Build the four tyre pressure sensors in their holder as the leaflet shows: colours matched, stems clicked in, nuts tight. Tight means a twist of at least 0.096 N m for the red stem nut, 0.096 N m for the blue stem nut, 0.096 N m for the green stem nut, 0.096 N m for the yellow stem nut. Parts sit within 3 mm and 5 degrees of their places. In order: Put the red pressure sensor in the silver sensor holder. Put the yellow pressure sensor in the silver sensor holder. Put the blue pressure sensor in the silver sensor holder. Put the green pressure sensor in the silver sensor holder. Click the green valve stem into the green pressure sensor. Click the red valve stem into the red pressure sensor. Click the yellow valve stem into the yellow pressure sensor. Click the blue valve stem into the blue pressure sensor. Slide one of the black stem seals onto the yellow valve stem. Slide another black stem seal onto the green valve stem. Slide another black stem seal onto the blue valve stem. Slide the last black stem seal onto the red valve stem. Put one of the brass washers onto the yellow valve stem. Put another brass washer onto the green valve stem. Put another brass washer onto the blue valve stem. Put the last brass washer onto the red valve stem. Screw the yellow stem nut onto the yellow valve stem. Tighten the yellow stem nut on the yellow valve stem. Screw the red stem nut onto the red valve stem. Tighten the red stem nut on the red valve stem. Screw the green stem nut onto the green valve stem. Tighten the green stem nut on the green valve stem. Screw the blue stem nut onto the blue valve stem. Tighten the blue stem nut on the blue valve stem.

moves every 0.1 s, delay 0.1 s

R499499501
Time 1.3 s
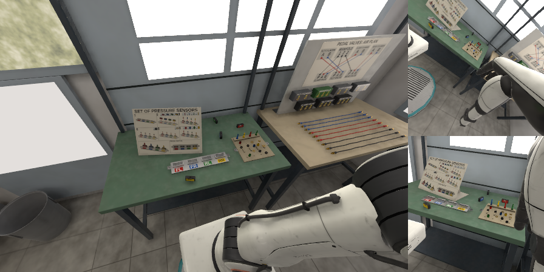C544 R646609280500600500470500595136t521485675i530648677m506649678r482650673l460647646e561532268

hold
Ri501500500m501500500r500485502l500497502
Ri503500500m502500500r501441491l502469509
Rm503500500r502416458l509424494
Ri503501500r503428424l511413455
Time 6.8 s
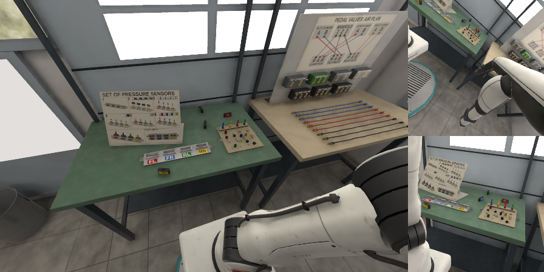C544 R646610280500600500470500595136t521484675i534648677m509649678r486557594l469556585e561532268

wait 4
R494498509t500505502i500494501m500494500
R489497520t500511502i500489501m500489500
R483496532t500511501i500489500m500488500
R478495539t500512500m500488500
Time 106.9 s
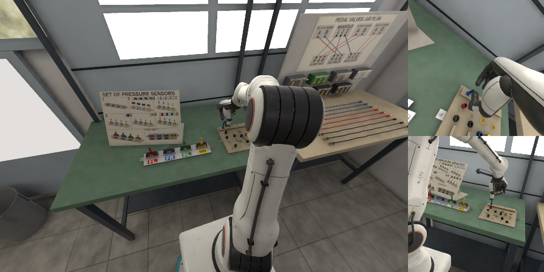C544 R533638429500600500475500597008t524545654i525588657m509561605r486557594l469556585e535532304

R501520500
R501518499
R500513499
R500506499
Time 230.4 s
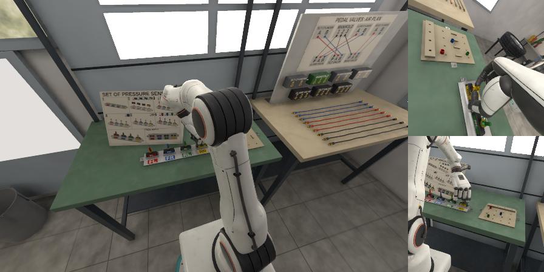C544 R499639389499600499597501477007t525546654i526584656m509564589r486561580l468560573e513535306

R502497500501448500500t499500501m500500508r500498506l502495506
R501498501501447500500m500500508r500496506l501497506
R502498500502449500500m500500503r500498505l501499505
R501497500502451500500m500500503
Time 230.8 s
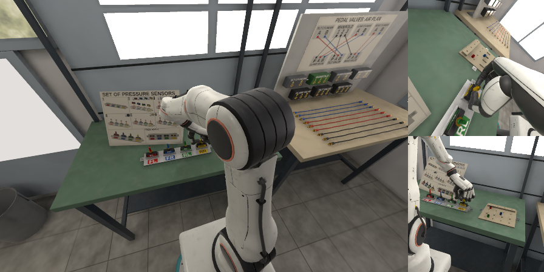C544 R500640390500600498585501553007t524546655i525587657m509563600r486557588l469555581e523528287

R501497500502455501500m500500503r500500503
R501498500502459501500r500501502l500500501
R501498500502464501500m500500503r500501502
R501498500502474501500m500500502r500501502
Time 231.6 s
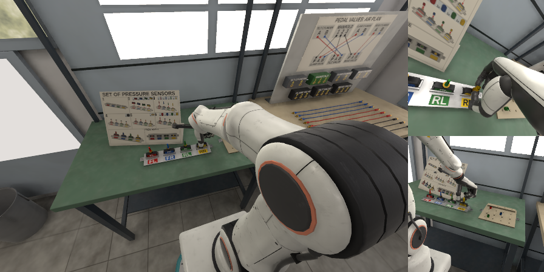C544 R500639390501600499504501600006t524546655i525587657m509561605r486557594l469555584e532527271

R501499501501485501500
R501499501500485501500
R501499501500485501500
R501499500500486501500
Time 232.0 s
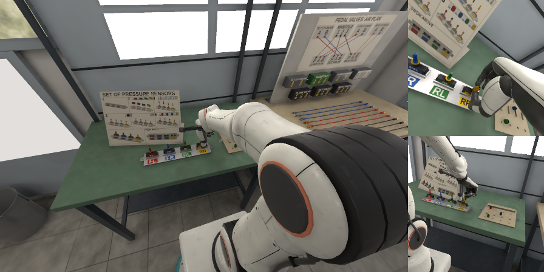C544 R500639390500600499480501598006t524546655i525587657m509561605r486557594l469555584e531527271

R500500500500486500500
R500500500500486500500
R500499501500485501500
R500499500500485501500
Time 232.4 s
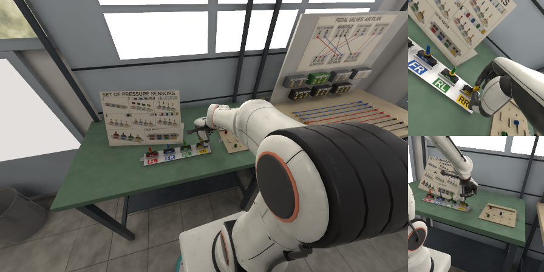C544 R499639390501600500459501591006t524546655i525587657m509561605r486557594l469555584e531527273

R500500500500483501500
R500500500500479501500
R500499501500476501500
R500499501500475501500
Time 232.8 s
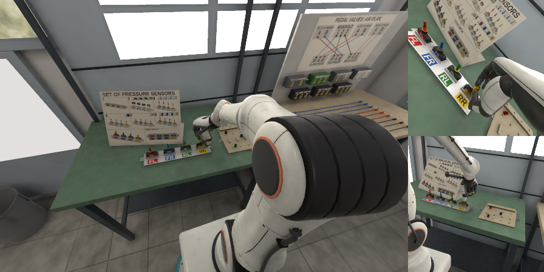C544 R499639391500600500435500576006t524546655i525587657m509561605r486557594l469555584e530527279

R500500500499472500500
R500501499499465500500
R499501500499458500500
R499501500499453500500
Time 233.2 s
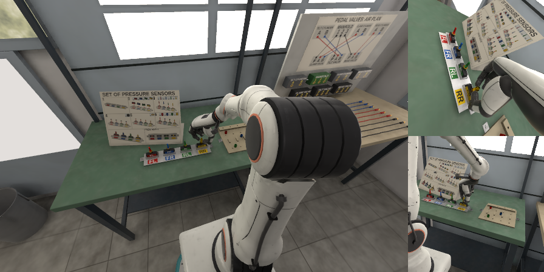C544 R498639391500600501407500536006t524546655i525587657m509561605r486557594l469555584e531529294

R500501499498451500500
R500501498498458500500
R500501499497469500500
R500500498497483499500
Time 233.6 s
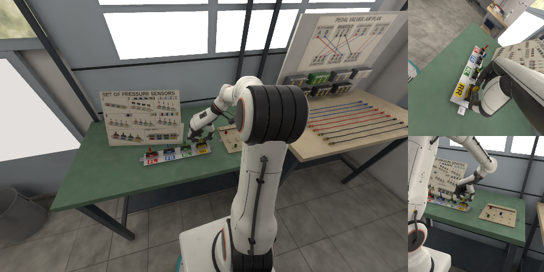C544 R498639391499600502404500471006t524546655i525587657m509561605r486557594l469555584e530535311

R501501499498494499500
R501500499
hold
hold
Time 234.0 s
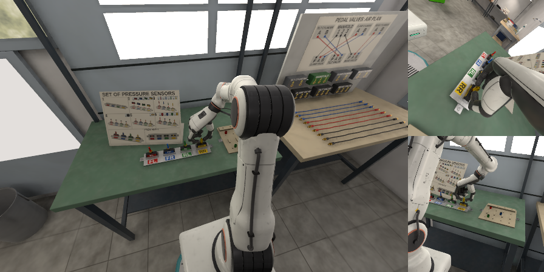C544 R498639391499600500408500462006t524546655i525587657m509561605r486557594l469555584e530536313

hold
R501499498
hold
hold
hold
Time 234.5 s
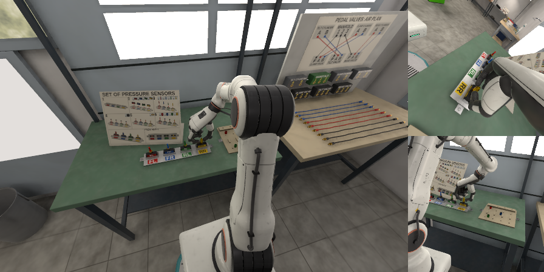C544 R498639390500600500407500462006t524546655i525587657m509561605r486557594l469555584e530536313

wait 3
R500498499500496500500
R500497500500492500500t500503500i500497500
Rt500505500i501495500
R500499499500498500500t500505500i501495500
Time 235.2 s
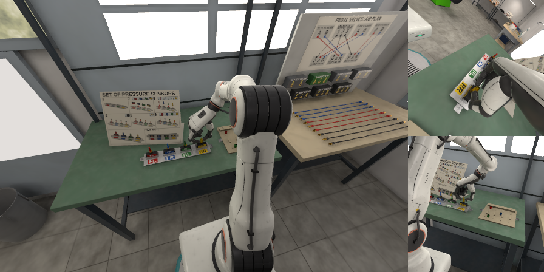C544 R498638391500600500410500456003t524549655i525584657m509561605r486557594l469555584e529537314

Rt500504500i501495500
Rt500500499i500498499
Rt501504497i501495497m500500497r500500497l501501498
Rt501509495i501491495m500499495r500500496l501501496
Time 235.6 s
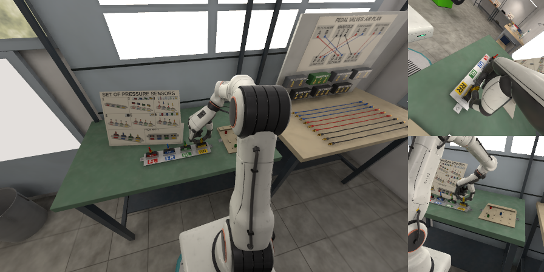C544 R498638390500600500411500455000t524550655i526582657m509561605r486557593l470556584e529537314

Rt502510495i502490495r500500496
R501499500500502500500t501511496i502490495m500500495r500500496l501501496
R501500500500508500500m500500495r499500496l501501497
R501501499500517500500r499500496l501501497
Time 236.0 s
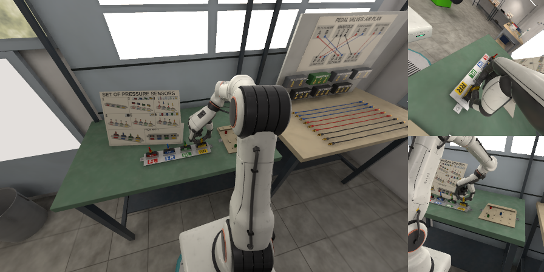C544 R498639391500600500408500460000t524551654i526581656m509561598r486557587l470557579e530536314

R502500499500533500500m500500496r500501496l500501497
R502500499501546500500m500500496r500501496l500501497
R502499499501551500500
R503499499502549500500m500501496r499501496l500501497
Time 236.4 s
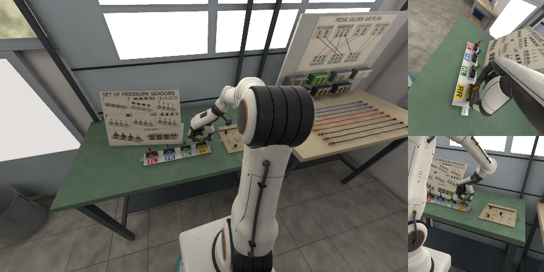C544 R498639391500600498402501520000t524551654i526581656m509561593r486558583l470558575e531530298

R502499499502542500500
R502499498502534500500
R502499498502530500500m500502498r500502499l500500499
R501499498502528499500
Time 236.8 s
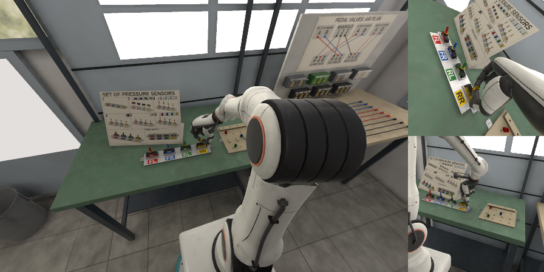C544 R499639391499600498427500569000t524551654i526581656m509562590r486559580l469559573e531527282

R501499498502523499500
R501499499501517499500
R501499499501515499500
R500500499501515499500
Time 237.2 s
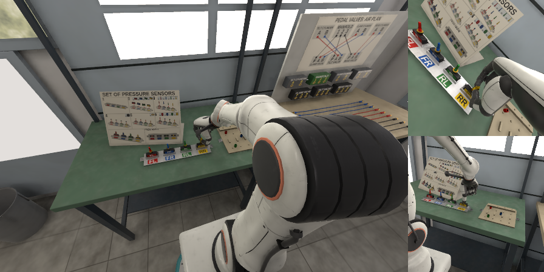C544 R499639391499600499451500587000t524551654i526581656m509564589r486560580l469559572e531527274

R500499498501515500500
R500499499500514500500
R500499499500514499500
R500500499500515499500
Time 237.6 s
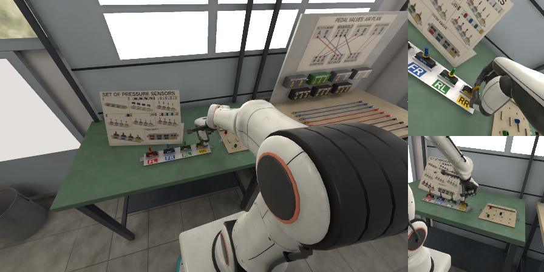C544 R499639390499600500472500596000t524551654i526581656m509564589r486560580l469559572e531527271

R500499499500514500500
R500499499500514500500
R501500499500514499500
R501500499500514499500
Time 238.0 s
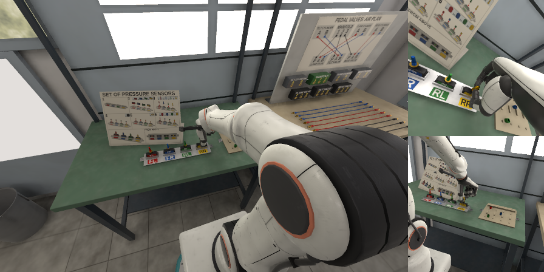C544 R499639390499600500494500600000t524551654i526581656m509564589r486560580l469559572e532527270

R500500499499515499500
R500500498499515499500
R500500498500517499500
R501501498499525499500
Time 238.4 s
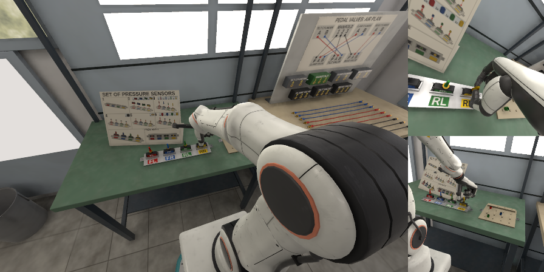C544 R500639390499600500518500598000t524551654i526581656m509564589r486560580l469559572e531527271

R501500499499532500500
R500500499499535499500
R500500498499541499500t503510496r500501499
R499501498499547499500
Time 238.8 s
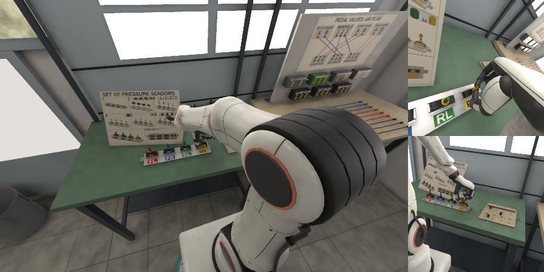C544 R500639390499600501566500575000t524551654i526581656m509564589r486560580l469559572e527527281

R499502498498551499500
R499502498498553499500
R498502498498554500500
R498501498497554500500
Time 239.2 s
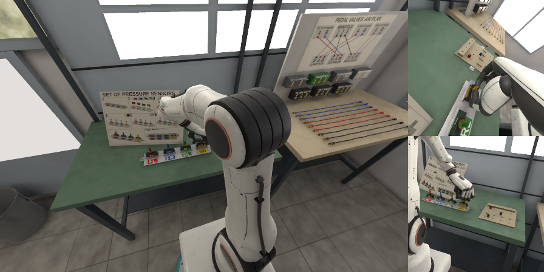C544 R499639389500600502600500506000t525551654i526581656m509564589r486561579l469559572e515532300

R499501499497554500500
R499502499498554501500
R499502499498554501500
R499501499498554502500
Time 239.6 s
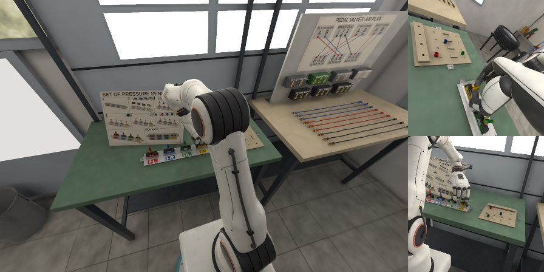C544 R499639389501600501572500431000t525551654i526581656m509564589r486561579l469559572e511542319

R499501500499554502500
R500501500499553502500
R500501500499545502500
R500500500499534503500t502508496i501492496
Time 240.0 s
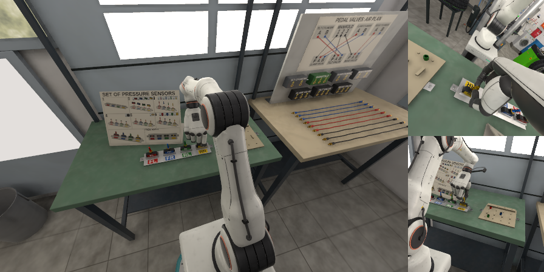C544 R498639389502600500504500400000t525551654i526581656m509564589r486561579l469559572e516546327

R500500500500519503500t500503499i500497499
R500499499t500499500i500501500
Rt500499500
R500498499500499501500t500498500i500502500
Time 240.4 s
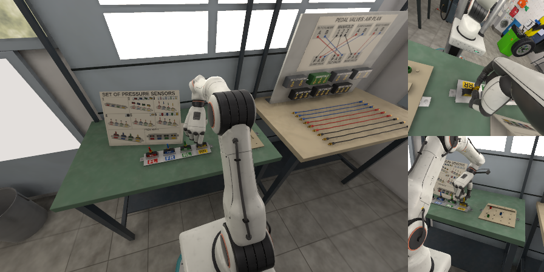C544 R498639390500600500487500401002t525550654i526582656m509564589r486561579l469559572e519546327

R500498499500489501500t501498500i500502500
R500499498500476501500t501497500i500503500
R500500498500463500500
R501500498501453499500t500499500m500500501r500500501l500500501
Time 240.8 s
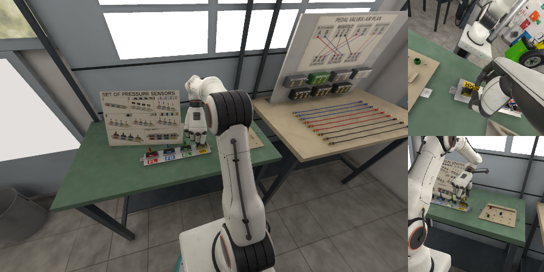C544 R498639389499600500520500402006t525547654i526585657m509564589r486561579l469559572e515546326

R501499498500449499500
R501498498500448499500
R501499499500447499500m500499502r500499501l501499501
R501499499501446499500i499501500m500499505r500499502l501498503
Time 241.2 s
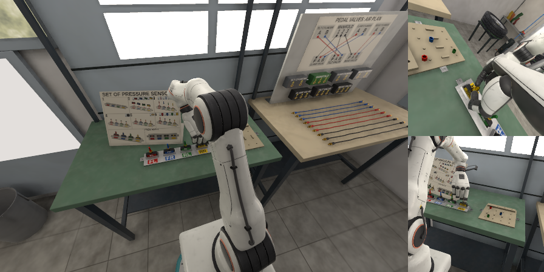C544 R499639389499600500584501445007t525547654i526586657m509564590r486560581l468559573e511540315

R501498499501447499500t499500500m500499508r500497504l501498505
R501497499501448499500m500500509r500496505
R502498500501448499500m499500508r500498508
R502498500501447500500m499500503l501500502
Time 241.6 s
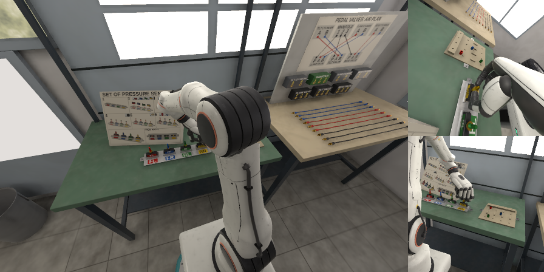C544 R499639389500600499598501522007t525547654i525587657m509562600r486556587l469557578e516531297

R501498500502448500500m500500503r500501505l500500502
R501498500502450500500m500500503r500500503l500500502
R501498500501454500500r500500503l500500502
R501498500501458501500m500500503l500500502
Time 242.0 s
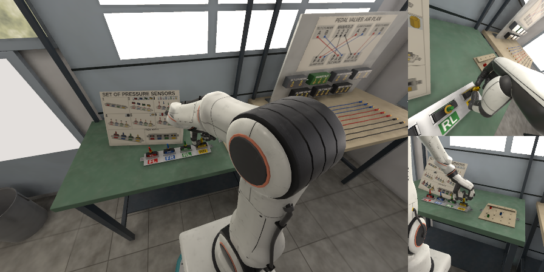C544 R500639390501600498556501583007t524547654i525587657m509562604r486557592l469557581e527527280

R501498500502463502500l500500502
R501498500502472501500l501500502
R501498500502480501500
R500498500501483501500l501499501
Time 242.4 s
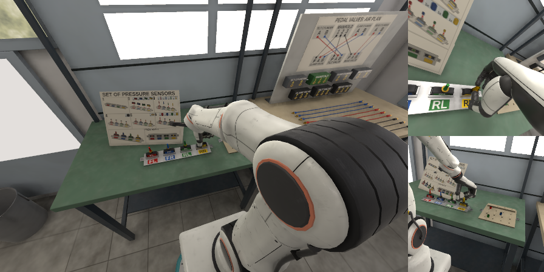C544 R500639390501600499515501599007t524547654i525587657m509562605r486557594l470557583e531527272

R501499500501484501500l500499501
R501499501501484501500l500499501
R501499501500484501500
R501499500500485501500
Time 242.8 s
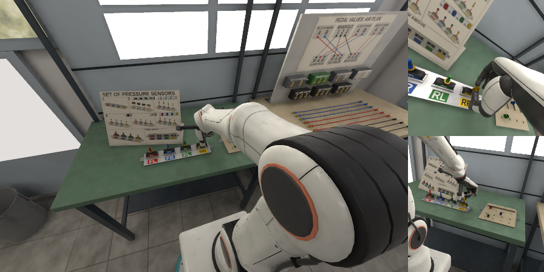C544 R499639390500600499490501599007t524547654i525587657m509562605r486557594l470556584e532527270

R501499500500485501500
R501499501501485500500
R501500501500486500500
R500500500500486501500
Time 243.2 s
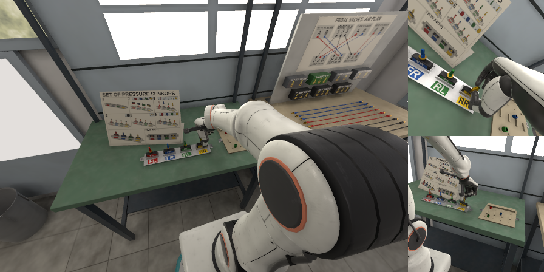C544 R500639390501600500467501595007t524547654i525587657m509562605r486557594l470556584e531527271

R500499500500486501500
R500499500500486501500
R500500500500483501500
R500500500500479501500
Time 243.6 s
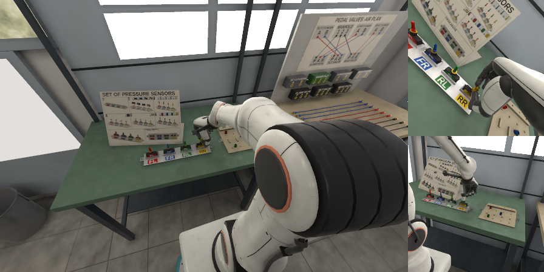C544 R499639391501600500446500584007t524547654i525587657m509562605r486557594l470556584e531527275

R500499501500476501500
R500500501499476501500
R500500500499473500500
R500500499499465500500
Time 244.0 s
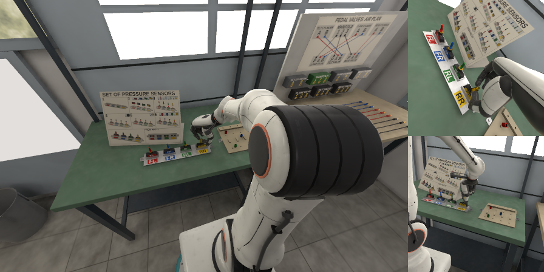C544 R499638391501600501419500558007t524547654i525587657m509562605r486557594l470556584e531527284

R499500500499458500500
R499501500499453500500
R499501499498451500500
R500501499497457500500
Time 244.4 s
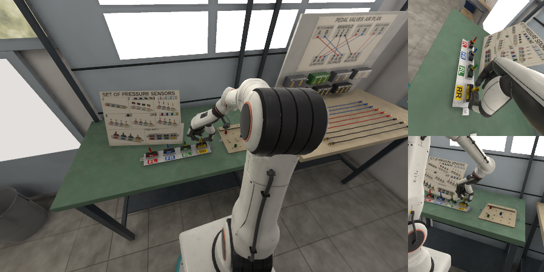C544 R498638391500600502400500493007t524547654i525587657m509562605r486557594l470556584e531532303

R500501499497467500500
R500501498498482500500
R500501498498494499500
R501500499
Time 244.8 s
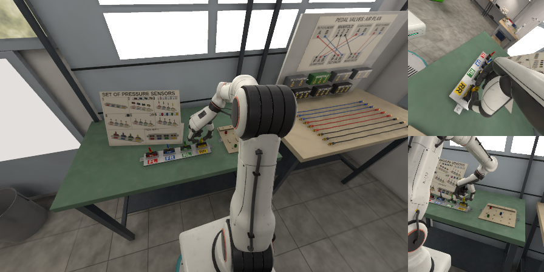C544 R498639391499600501408500462007t524547654i525587657m509562605r486557594l470556584e530536312

hold
hold
hold
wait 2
R501498499500497500500
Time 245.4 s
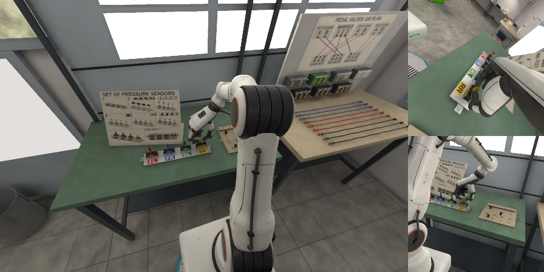C544 R498639391500600500407500462007t524547654i525587657m509562605r486557594l470556584e530536313

R501497499500495500500t500502501i500497500
R501498499t500505501i500495500
R501499498500499500500
Rt500504500i501495500
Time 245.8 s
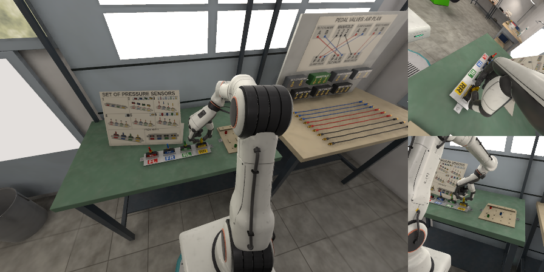C544 R498638391500600500409500458002t524549655i525584657m509562605r486557594l470556584e530536314

R500499499t500499499i500499499
Rt501503497i501495497m500500498r500500498l501500499
Rt501507495i501492495m500499495r500500496l501501496
Rt501511495i502490495
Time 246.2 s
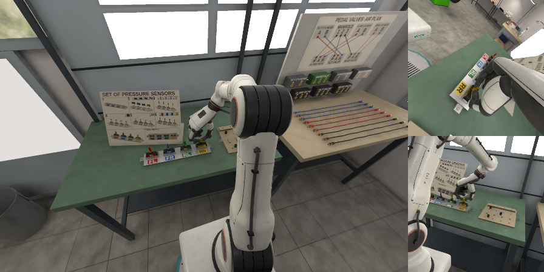C544 R498638390500600500409500458000t525550654i526582656m509562604r486557593l470556584e530536314

R501499499500501500500m500500495r500500496l501501496
R501500500500508500500i502491496m500500495r500500496l501501497
R501501500500517500500r500500496l500501497
R501501500501533500500m500500496r499501496l500501497
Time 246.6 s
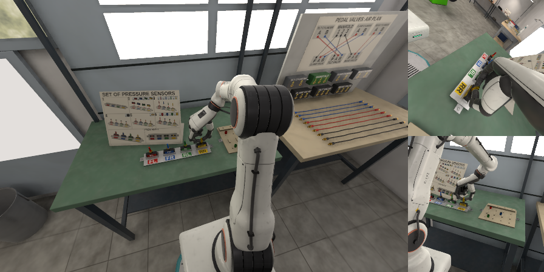C544 R498638391500600499406500466000t524551654i526581656m509562597r486557587l470557578e530535311

R502500499501546500500m500500496r499501496l500501497
R503499498501550501500
R503499499502549500500m500500496r500501496l500501497
R502499499502542500500
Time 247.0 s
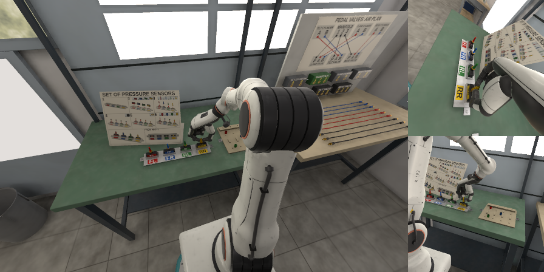C544 R499639391500600498405500531000t524552653i526581656m509562593r486558583l470558575e531529292

R501499498502533500500m500501497r500502497l500501498
R502499499502529500500
R501499499502527499500i501490495m500502498r499502499l500500499
R501499498501523499500
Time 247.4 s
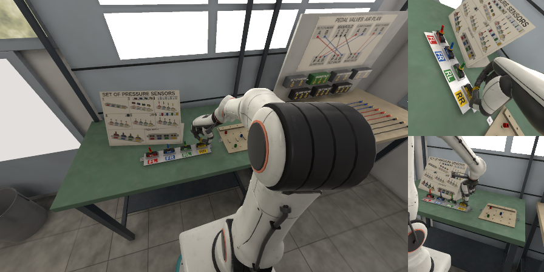C544 R499639391499600499432500574000t524552653i526581656m509563590r486559580l469560573e530527279

R501499498501518499500
R501499499501515499500
R500499499501514499500
R500499499501514500500
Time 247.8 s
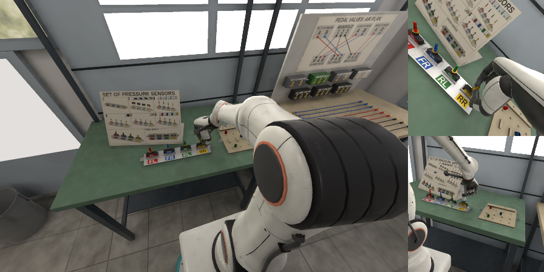C544 R500639391500600499455501589000t524552654i526581656m509564589r485560580l469559572e531527273

R500499499501515500500
R500500499500515499500
R500499499500514499500
R500499499500514500500
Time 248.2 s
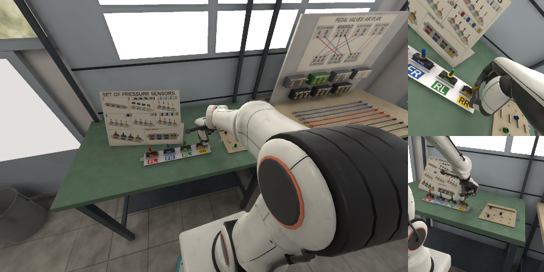C544 R500639390500600500476500597000t524552653i526581656m509564589r485560580l469559572e531527270

R500499499500515500500
R501500499500515499500
R501500499500515499500
R500500499499515500500
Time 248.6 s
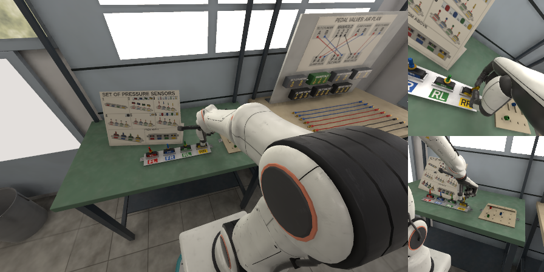C544 R500639390499600500499500600000t524552653i526581656m509564589r485560580l469559572e532527270

R500500499499515500500
R501500499499519499500
R500500498499526499500
R500500498500532499500
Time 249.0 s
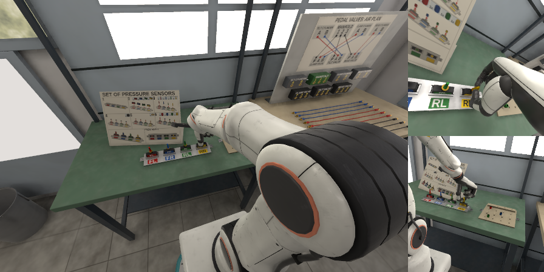C544 R500639390499600500526501597000t524552654i526581656m509564589r485560580l469559572e531527273

R500500498500537499500
R500500499499542499500
R499501499498547500500
R499502498498551500500t502509496r500501499
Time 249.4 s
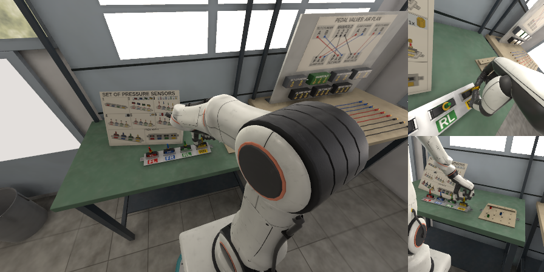C544 R500638390499600501575500566000t524552654i526581656m509564589r485560580l469559572e523528286

R499502498498554499500
R498502498497554500500
R498502498497554500500
R499501498498554500500
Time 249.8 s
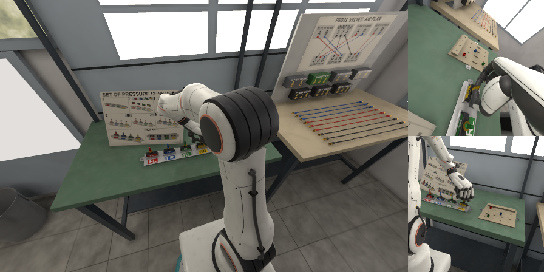C544 R499638389500600502600500491000t525552654i526581656m509564589r486561579l469559572e512535306

R499502499498554501500
R499502499498554502500
R499501500498554502500
R499501500499554502500
